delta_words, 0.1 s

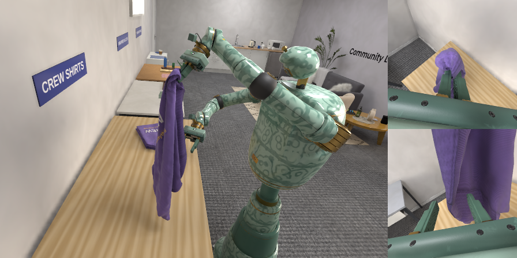R 16 573 890, -36 37 -86, -92 2 39, 57. L -38 230 845, -57 70 -43, -59 1 81, 7. Base. Camera 1781, 4 46 88, 100 -9 0

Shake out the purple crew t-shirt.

R left 5 down 5 near 14 close 3 L right 0 tipaway 0 close 2
